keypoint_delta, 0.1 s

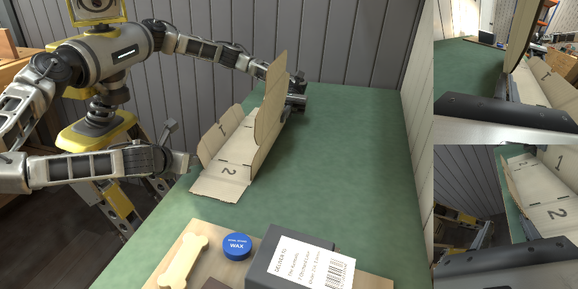R -99 464 701, 37 50 78, 91 -1 -42, 58. L 173 437 858, -42 9 -91, -91 -2 42, 2. Base. Camera 492, -2 52 85, 100 4 0

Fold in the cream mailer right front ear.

R541500499496500501505501497 L500500500504501498495501502 B500500500
